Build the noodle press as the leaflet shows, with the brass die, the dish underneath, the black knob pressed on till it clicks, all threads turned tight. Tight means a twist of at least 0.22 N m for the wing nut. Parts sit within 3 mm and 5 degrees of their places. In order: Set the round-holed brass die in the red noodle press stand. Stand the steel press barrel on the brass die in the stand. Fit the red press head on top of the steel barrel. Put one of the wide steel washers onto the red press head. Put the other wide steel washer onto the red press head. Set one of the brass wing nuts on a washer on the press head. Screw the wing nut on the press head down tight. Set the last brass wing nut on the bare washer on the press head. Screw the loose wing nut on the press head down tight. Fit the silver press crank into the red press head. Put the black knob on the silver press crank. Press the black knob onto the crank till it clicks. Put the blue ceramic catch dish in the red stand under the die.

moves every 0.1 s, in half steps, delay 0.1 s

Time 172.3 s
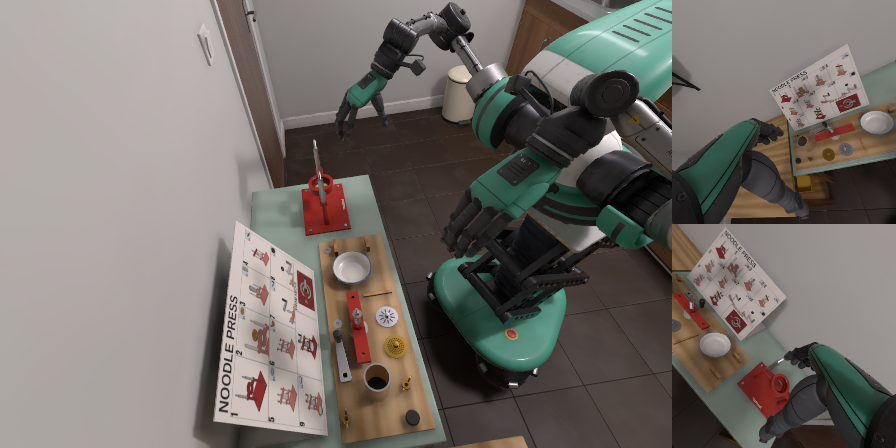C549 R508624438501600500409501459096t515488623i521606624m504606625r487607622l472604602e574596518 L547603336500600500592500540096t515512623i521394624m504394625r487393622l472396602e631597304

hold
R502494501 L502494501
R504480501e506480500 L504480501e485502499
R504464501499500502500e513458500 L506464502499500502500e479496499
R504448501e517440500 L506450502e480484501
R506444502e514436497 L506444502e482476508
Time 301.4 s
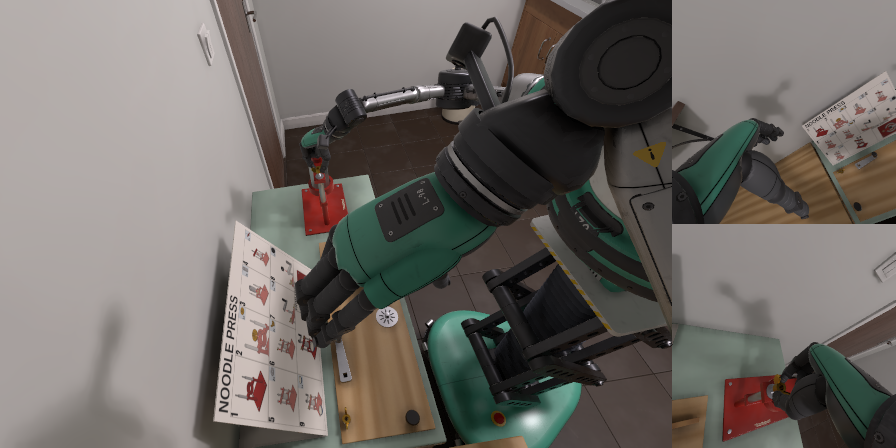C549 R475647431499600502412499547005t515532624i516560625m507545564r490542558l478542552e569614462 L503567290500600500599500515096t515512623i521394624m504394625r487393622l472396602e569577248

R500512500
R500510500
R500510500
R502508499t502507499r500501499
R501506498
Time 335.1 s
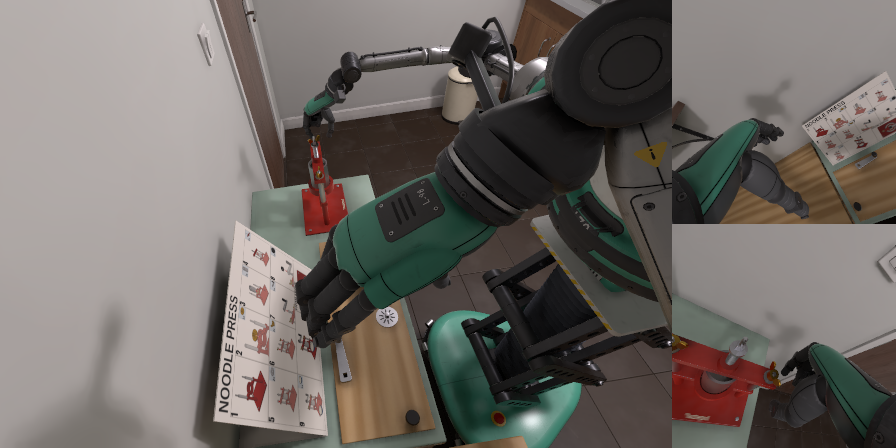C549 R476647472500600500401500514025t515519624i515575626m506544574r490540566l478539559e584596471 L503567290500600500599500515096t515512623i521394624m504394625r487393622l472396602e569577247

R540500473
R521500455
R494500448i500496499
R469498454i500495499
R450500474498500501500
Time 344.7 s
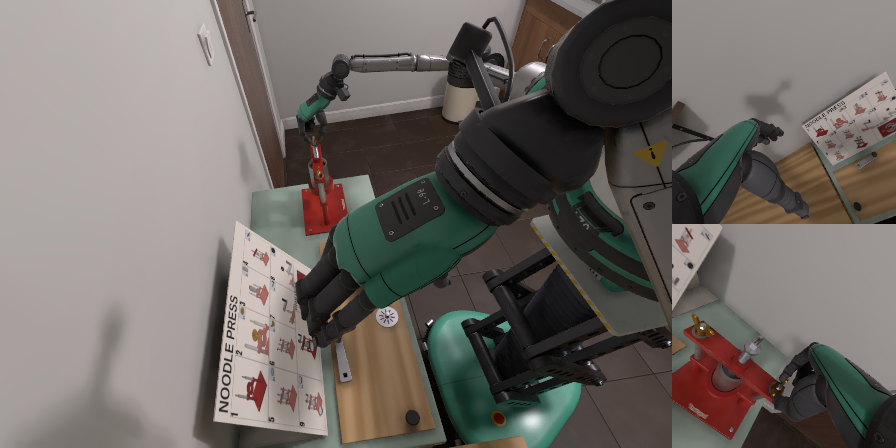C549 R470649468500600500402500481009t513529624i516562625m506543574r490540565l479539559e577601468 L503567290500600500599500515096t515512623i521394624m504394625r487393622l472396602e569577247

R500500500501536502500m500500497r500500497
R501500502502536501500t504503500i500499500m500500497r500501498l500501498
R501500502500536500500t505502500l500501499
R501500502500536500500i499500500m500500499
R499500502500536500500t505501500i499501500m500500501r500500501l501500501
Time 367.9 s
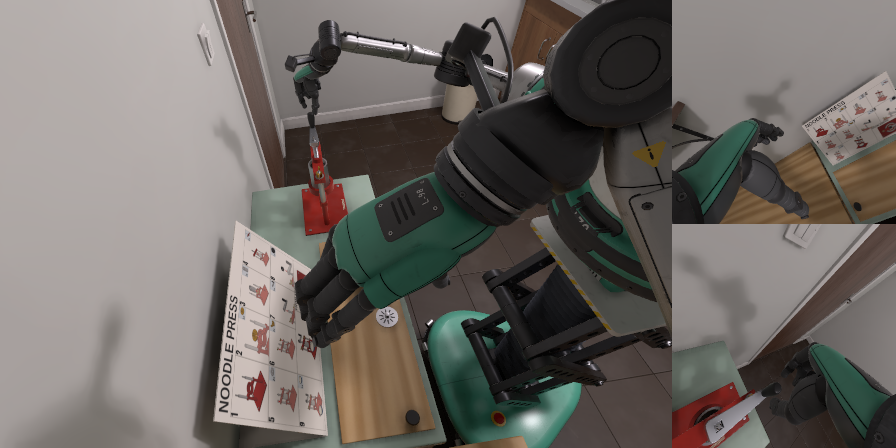C549 R470622471499600496436503577021t515522625i515572625m506544574r491540566l479539559e568598464 L503567290500600500599500515096t515512623i521394624m504394625r487393622l472396602e569577248

R520466428500492500500
R527494408500486500500
R531516399501482498500
R531528399501480498500
R529532397499478498500
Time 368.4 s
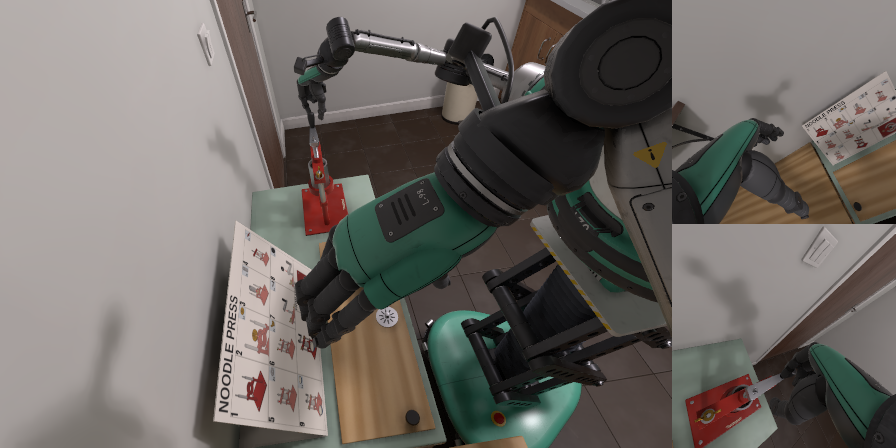C549 R476618451500600497429502571020t515522625i515572625m506543574r491540566l479539560e569597465 L503567290500600500599500515096t515512623i521394624m504394625r487393622l472396602e569577248

R530534397500478500500
R530534397500476500500
R531536399500476500500e498504499
R529536399498478499500
R529536399499478498500
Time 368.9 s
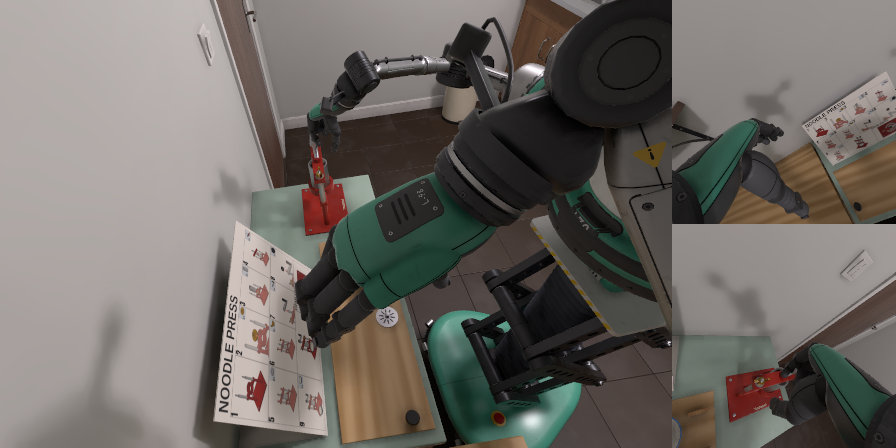C549 R483627425500600498417501555020t515522625i515572625m506543574r491540566l479539560e569599465 L503567290500600500599500515096t515512623i521394624m504394625r487393622l472396602e569577248

R530538397499478498500
R530540397500476500500
R531540399500476500500
R530538401500478500500
R528538402500478500500
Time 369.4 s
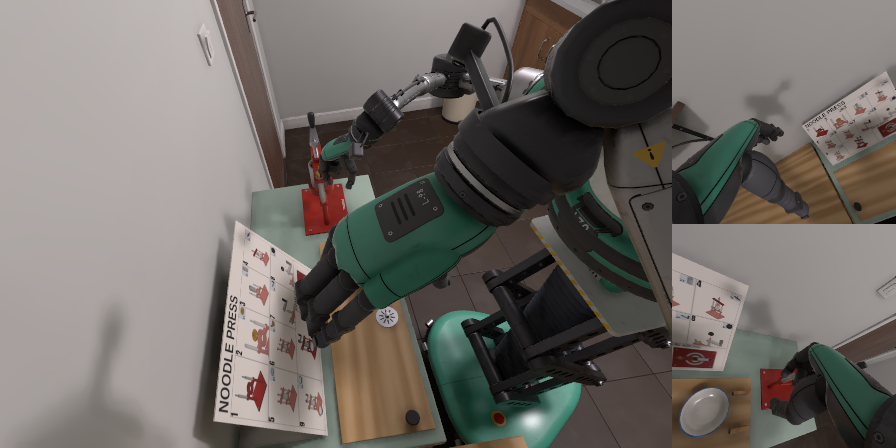C549 R491637400501600498407502538020t515522625i515572625m506543574r491540566l479539560e564604460 L503567290500600500599500515096t515512623i521394624m504394625r487393622l472396602e569577248

R529540399500478500500e464520464
R530542397500478500500
R531542399500478500500
R529544399500476500500
R528540402500478500500
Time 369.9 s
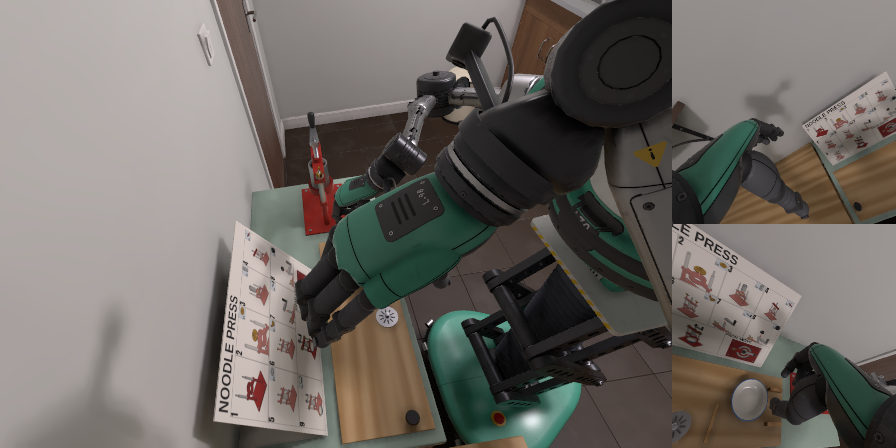C549 R498647374501600499402502520020t515522625i515572625m506543574r491540566l479539560e554610450 L503567290500600500599500515096t515512623i521394624m504394625r487393622l472396602e569577247

R528540404501478502500e465526445
R530542401501478502500e466522443
R529544399498476501500
R529544399498478501500
R531546401500478500500
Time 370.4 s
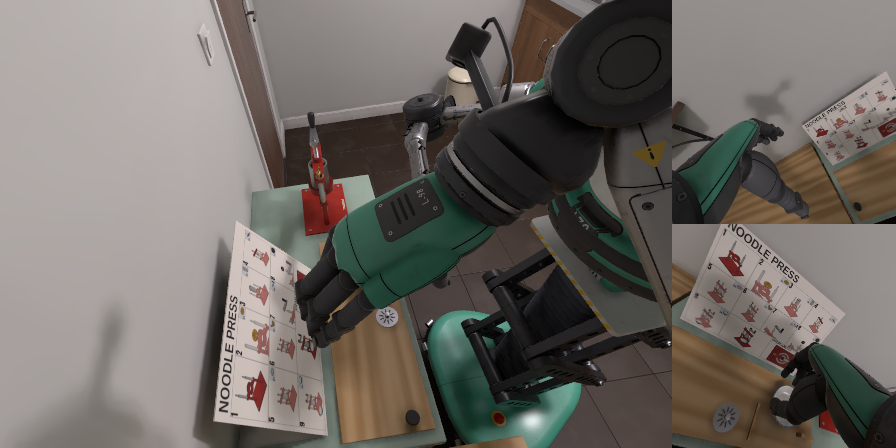C549 R505658349501600499400501500020t515522625i515572625m506543574r491540566l479539560e545617436 L503567290500600500599500515096t515512623i521394624m504394625r487393622l472396602e569577248

R530544403501478502500
R528544404501478502500
R528546404498478501500e489520428
R530546403498478501500e491518428
R529546405498478501500e496518429
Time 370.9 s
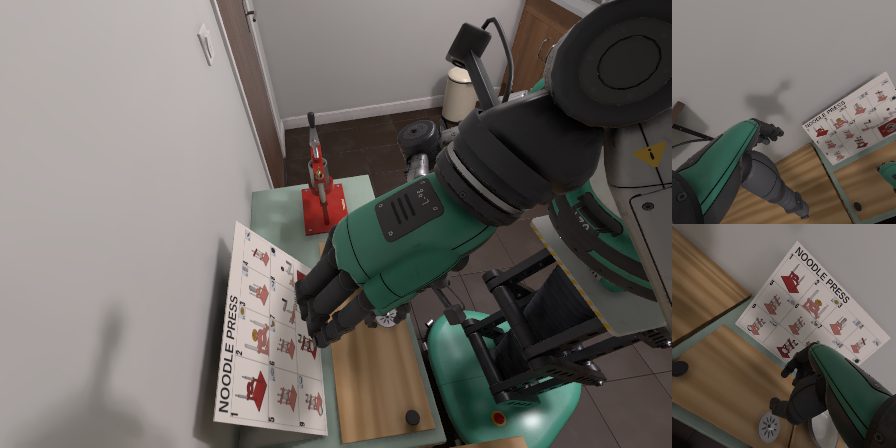C549 R512670325501600500402501481020t515522625i515572625m506543574r491540566l479539560e541624417 L503567290500600500599500515096t515512623i521394624m504394625r487393622l472396602e569577248

R529548405501478502500e501522427
R529550405501476502500e507520426
R529554405498478501500e511520425
R527558408498480501500e517520425
R524560419498486501500e521520430
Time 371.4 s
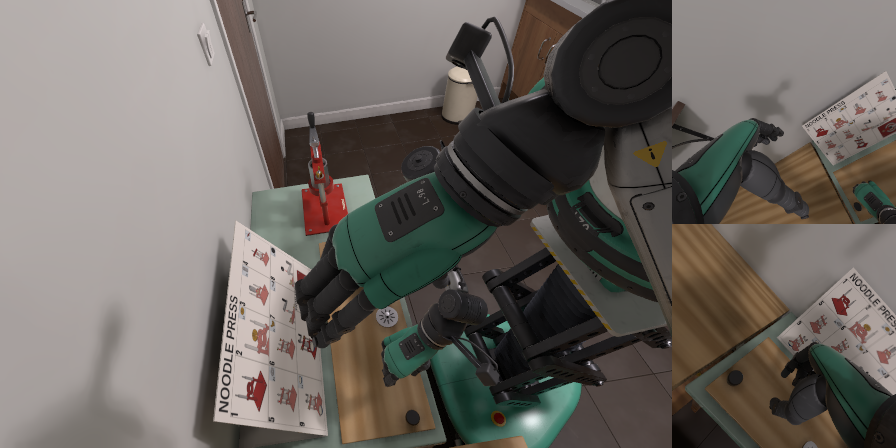C549 R519682301501600500407501462020t515522625i515572625m506543574r491540566l479539560e541629398 L503567290500600500599500515096t515512623i521394624m504394625r487393622l472396602e569577248

R520556435499490502500
R511546458
R506532478498498501500
R502516493
R500506500
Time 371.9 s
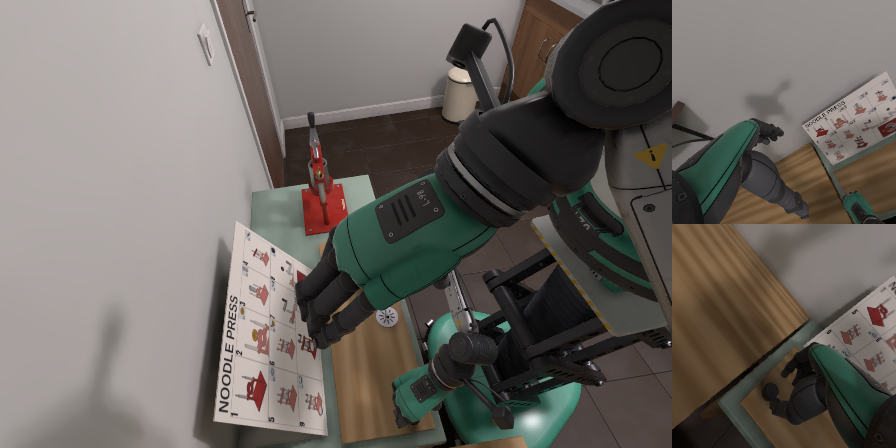C549 R523694288500600500410500456020t515522625i515572625m506543574r491540566l479539560e546633384 L503567290500600500599500515096t515512623i521394624m504394625r487393622l472396602e569577247

R501502502500500500500
hold
hold
hold
R500504500t500497500i500503500
R498510501t500495500i500505500
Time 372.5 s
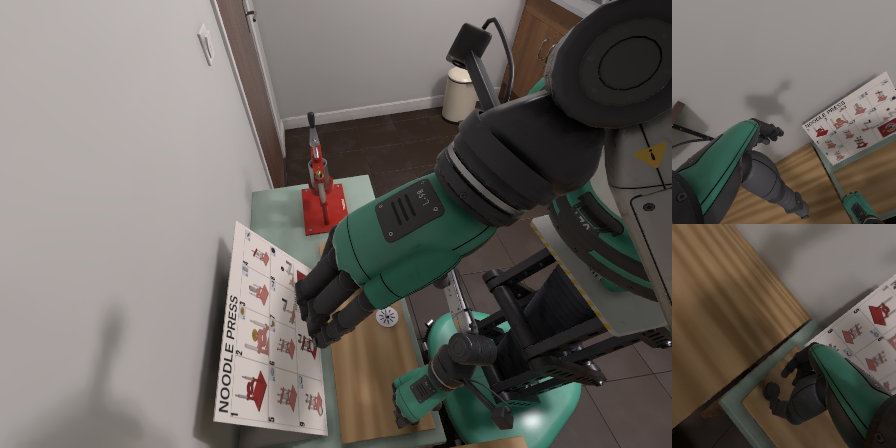C549 R523694288500600500410500456021t515522625i515572625m506543574r491540566l479539560e546633384 L503567290500600500599500515096t515512623i521394624m504394625r487393622l472396602e569577247

R498520501
R501528502
R501530502
R500526500
R500516500
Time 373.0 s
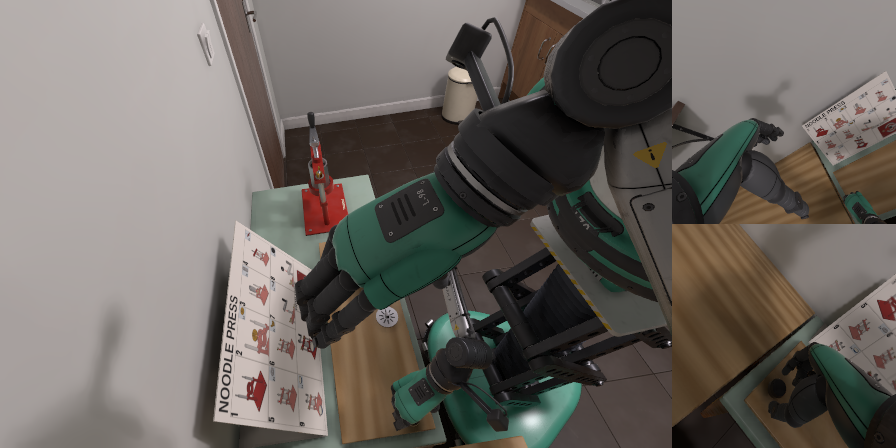C549 R523700289500600500410500456028t515518625i515577625m506544574r491540566l479539560e547635384 L503567290500600500599500515096t515512623i521394624m504394625r487393622l472396602e569577247

R502508499
hold
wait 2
Rt500507500i500495500
hold
Rt500506500
